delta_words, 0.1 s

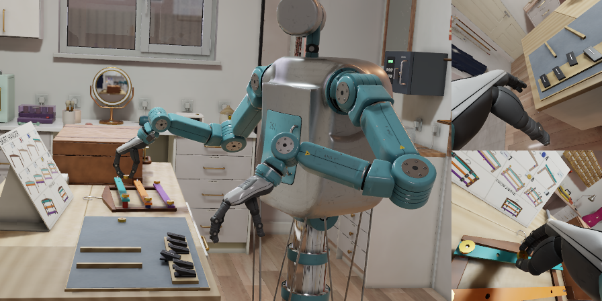R -317 426 2092, 0 100 0, -98 0 21, 16, tips 15 31 124, 24 62 125, 6 63 125. L 49 404 1374, 0 100 0, 91 0 41, 96, tips 15 12 123, 21 -106 124, 4 -106 125. Base. Camera 530, 1 15 99, 100 -5 0

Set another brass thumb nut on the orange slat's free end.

R right 2 away 56 cw 2 close 14t501512497i499495498m500492497 L right 0 B500500500
